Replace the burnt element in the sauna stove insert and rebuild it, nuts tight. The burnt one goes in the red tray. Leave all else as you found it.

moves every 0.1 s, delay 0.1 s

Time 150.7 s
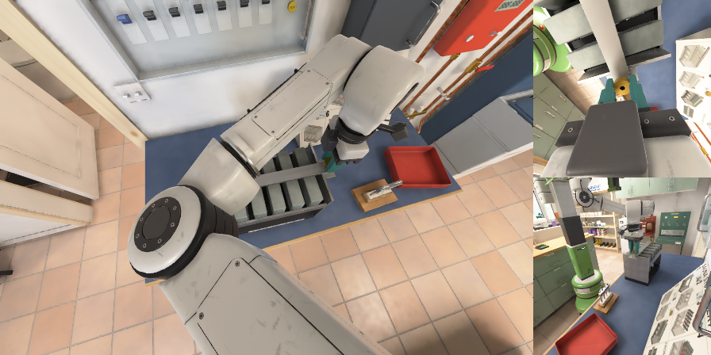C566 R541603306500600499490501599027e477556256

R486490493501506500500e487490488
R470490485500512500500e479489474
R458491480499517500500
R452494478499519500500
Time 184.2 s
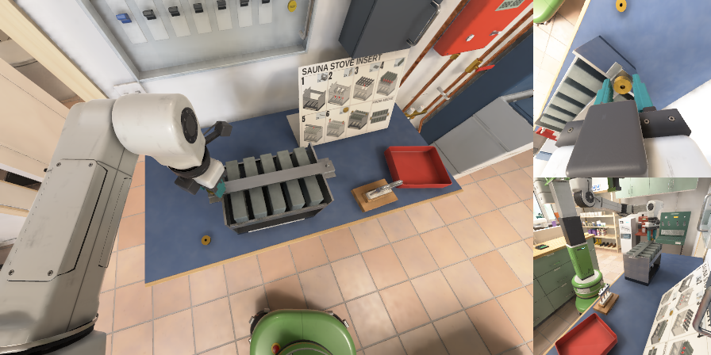C566 R467605288501600500409501541037e459549206

R500500500500516500500e498493500
R500500500500533500500
R500499500500547500500
R500500499500555500500e498490501
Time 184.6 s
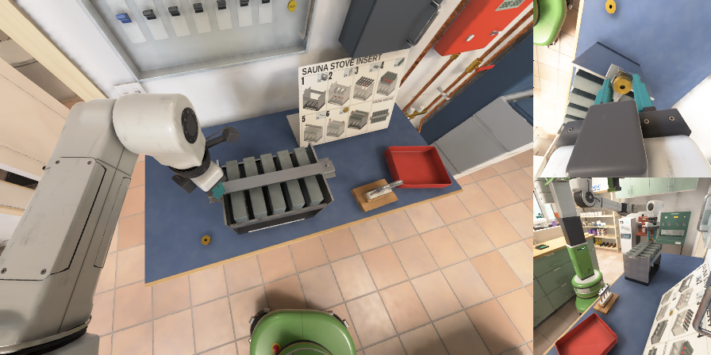C566 R467605288501600500427500568037e459547207

R500500500500558500500
R500499500500559500500e497487500
R500499500500559500500
R500499500500559500500
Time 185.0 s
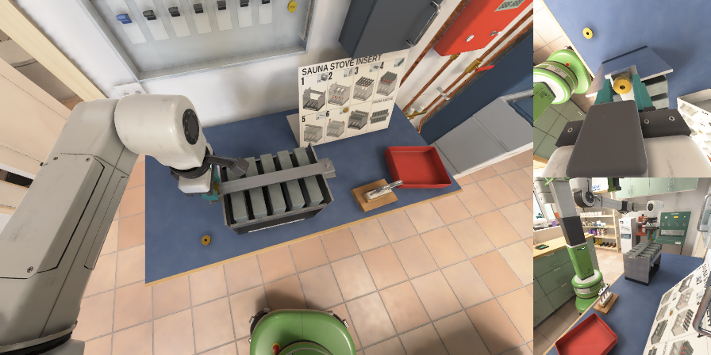C566 R467605288500600500505500600037e458543207

R501500500500559500500e498490500
R500500500500559500500
R499499500499559500500
R500500500499560500500e499492502
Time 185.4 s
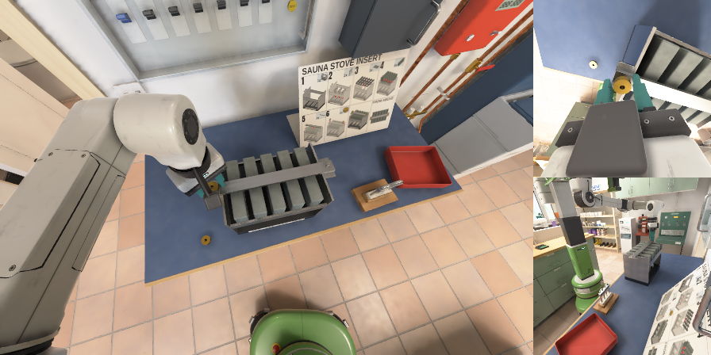C566 R467605288500600500580500560037e457539207

R500500500500560500500
R500499499500559500500e499492501
R500500499499559500500
R501499500499559500500e499492502
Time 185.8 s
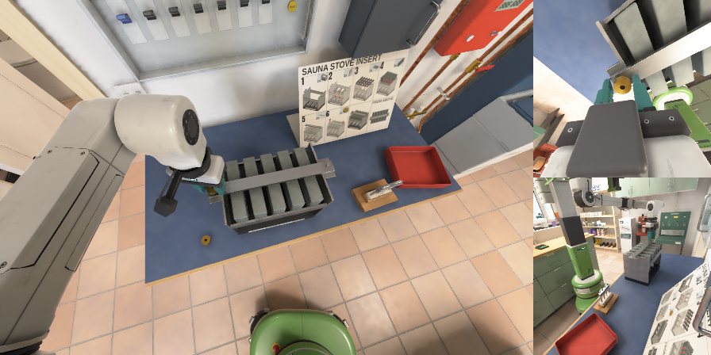C566 R467605288500600500597500476037e457536207

R500499500500559500500
R500500500500559500500e499493499
R500500500500559500500
R500499500499559500500
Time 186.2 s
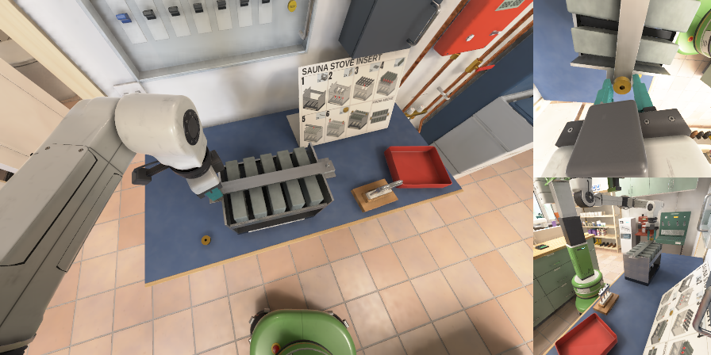C566 R467605288499600500543500410037e456533208

R500499500499559500500e500495502
R500500500499559499500
R500500500500559499500e500496501
R501500500501558499500
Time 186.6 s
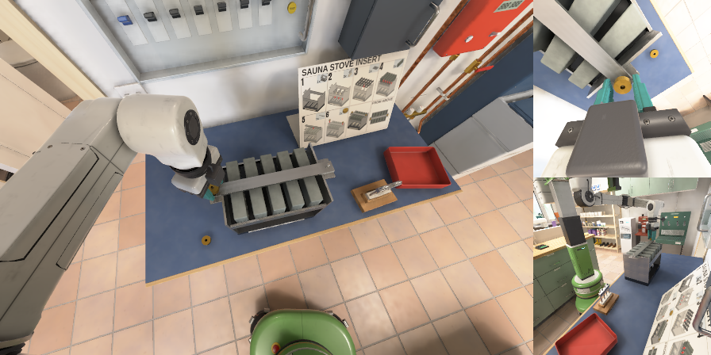C566 R467606288500600499457499410037e456532208

R500499500501549500500
R500500499500539500484e500497501
R500500500500527500500
R500499500500516500500
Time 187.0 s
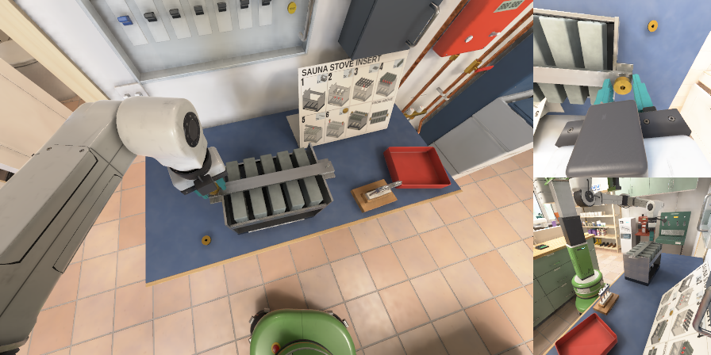C566 R467606288500600500410500456037e456531208

R500500500500507500500
hold
hold
hold
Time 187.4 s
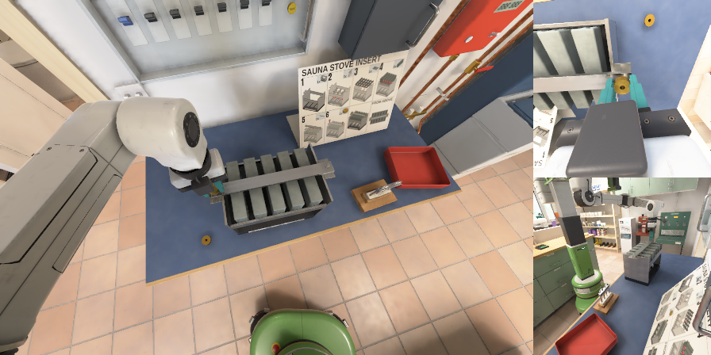C566 R467606288500600500406500465027e456531208

R501500500500500500492
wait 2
R500500500500485500500
R500500500500468500500e500501501
R500500500500455500500
R501500500500447500500e500502501
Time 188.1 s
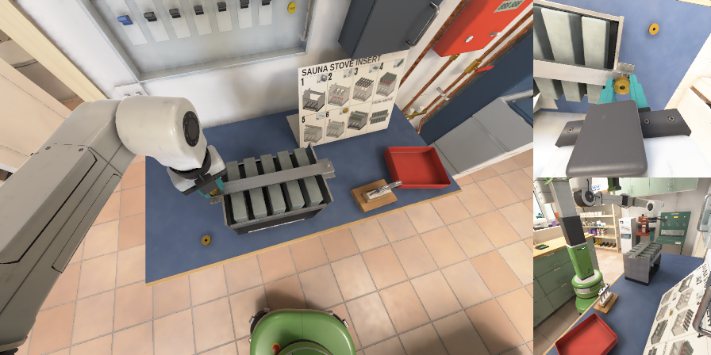C566 R467605288500600500421500438027e456531208

R501500500500443500500
R501500500500443500500
R500500500500443500500e500502498
R500500500501443500500
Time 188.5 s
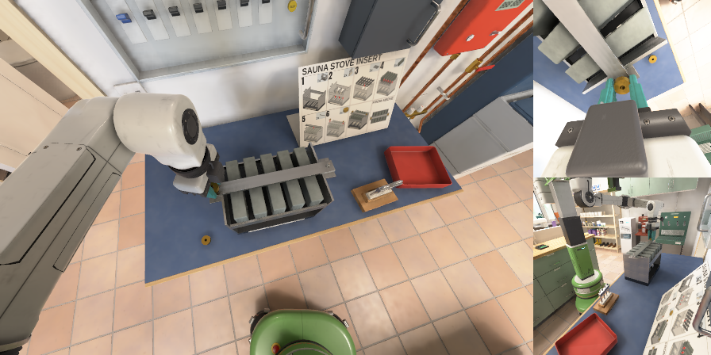C566 R467605288500600500493500400027e456532208

R500500500500443500500
R501500500500443500500e500504498
R501500500501443500500
R501500500500443500500
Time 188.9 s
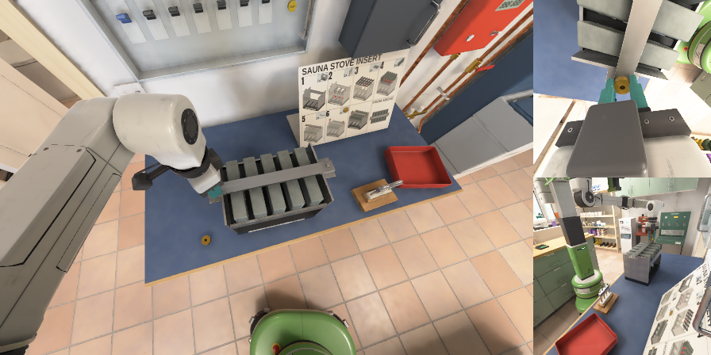C566 R467604288500600500571500429027e456533208

R501500500500443500500e501507499
R500500500501443500500
R500500500500443500500e501506500
R501500500500443500500
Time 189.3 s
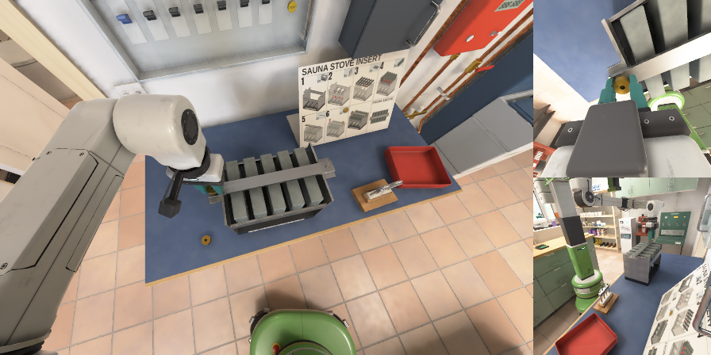C566 R467605288501600500600499506027e457537207

R501499500500443500500e501506500
R501499500500443500500
R501498500500442500500e501506500
R501498500500442500500
